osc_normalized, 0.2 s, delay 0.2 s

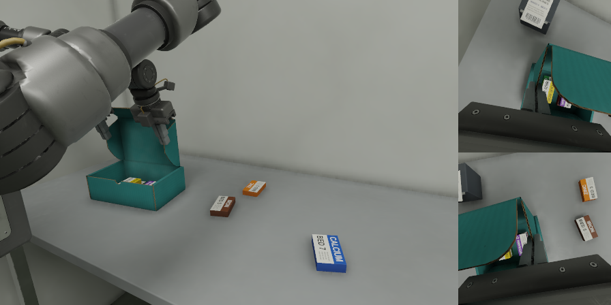R 603 -108 186, 39 -2 -92, -7 -100 0, 2. L 610 112 188, 40 0 -92, 0 -100 0, 2. Base. Camera -129 -592 403, 89 34 -29, 35 -94 -4

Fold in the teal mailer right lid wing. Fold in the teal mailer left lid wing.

[-0.070, 0.003, -0.061, -0.008, -0.187, 0.001, 1.00, -0.066, 0.002, -0.065, -0.011, -0.187, 0.001, 1.00, 0.000, 0.000, 0.000]
